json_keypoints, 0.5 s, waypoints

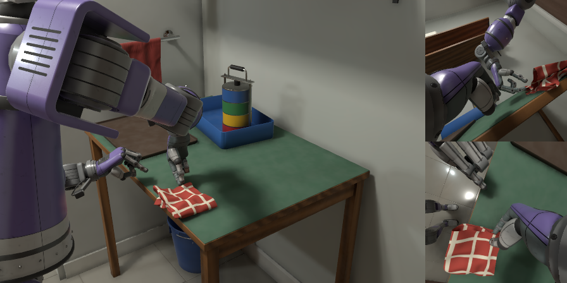R 444 24 819, -40 -58 -71, 40 59 -71, 5, tips 15 32 124, 16 60 126, 7 44 74, -10 40 66. L 412 143 831, 66 -60 -46, -34 31 -89, 0, tips 21 -44 80, 17 -48 125, 6 -43 75, -10 -40 66. Base. Camera -360 -715 1461, 72 55 -43, 60 -80 -2
{"right": {"points": [491.9, 94.2, 903.9, 439.1, 16.9, 827.8, 449.0, 31.4, 810.2], "thumb": [14.9, 32.4, 124.3], "index": [15.9, 60.5, 125.5], "middle": [6.5, 44.0, 74.0], "ring": [-10.0, 40.3, 66.2]}, "left": {"points": [333.1, 214.2, 886.2, 409.0, 145.8, 822.6, 415.7, 139.6, 840.3], "thumb": [20.9, -44.0, 80.4], "index": [17.1, -48.0, 124.6], "middle": [5.9, -43.3, 74.8], "ring": [-10.0, -40.1, 66.1]}, "base": [0.0, 0.0, 0.000]}

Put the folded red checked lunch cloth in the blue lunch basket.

{"right": {"points": [494.0, 79.7, 967.2, 446.4, 19.3, 874.2, 460.4, 35.9, 859.9], "thumb": [14.9, 32.5, 124.3], "index": [15.6, 61.1, 126.0], "middle": [6.5, 44.0, 74.2], "ring": [-9.9, 40.3, 66.3]}, "left": {"points": [333.1, 214.0, 886.3, 409.0, 145.6, 822.7, 415.7, 139.4, 840.5], "thumb": [20.8, -43.9, 79.9], "index": [16.9, -48.1, 124.8], "middle": [5.8, -42.7, 74.7], "ring": [-9.7, -39.7, 66.8]}, "base": [-0.1, 0.2, 0.000]}
